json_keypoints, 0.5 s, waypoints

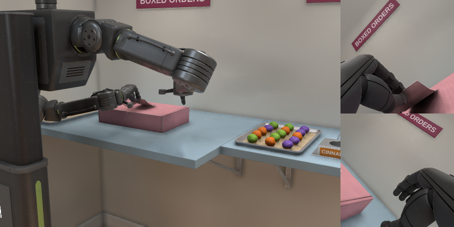R 485 -240 1002, 57 29 -77, 69 34 64, 44, tips 12 11 104, 18 67 105, 3 68 105, -11 68 102, -24 70 92. L 512 7 965, 81 5 -58, -57 -9 -82, 0, tips 14 -31 104, 18 -40 105, 4 -42 103, -10 -37 102, -23 -40 92. Base. Camera -760 -1003 1262, 81 54 -22, 55 -83 0
{"right": {"points": [416.0, -275.1, 1093.7, 462.9, -251.0, 981.3, 506.8, -229.7, 1022.2], "thumb": [12.2, 11.2, 104.2], "index": [17.5, 67.3, 105.0], "middle": [3.3, 67.6, 105.1], "ring": [-10.8, 68.2, 102.0], "little": [-23.6, 69.9, 92.1]}, "left": {"points": [414.0, 0.1, 1034.3, 506.0, 5.7, 956.9, 517.5, 7.6, 973.2], "thumb": [13.9, -31.4, 104.1], "index": [17.8, -39.9, 104.7], "middle": [4.0, -42.0, 103.2], "ring": [-10.2, -36.7, 101.6], "little": [-23.3, -39.6, 92.0]}, "base": [0.0, 0.0, 0.000]}

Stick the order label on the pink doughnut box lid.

{"right": {"points": [416.1, -275.0, 1093.7, 463.1, -251.1, 981.4, 506.9, -229.7, 1022.2], "thumb": [12.3, 11.0, 104.2], "index": [17.5, 67.1, 105.0], "middle": [3.4, 67.1, 105.1], "ring": [-10.8, 68.6, 102.0], "little": [-23.4, 69.2, 92.0]}, "left": {"points": [405.8, -0.5, 1010.4, 500.7, 5.6, 936.4, 511.5, 7.4, 953.2], "thumb": [13.7, -35.2, 103.2], "index": [17.7, -39.0, 104.7], "middle": [4.0, -42.5, 103.4], "ring": [-10.2, -37.7, 101.6], "little": [-23.4, -40.1, 91.2]}, "base": [-0.1, 0.0, 0.000]}
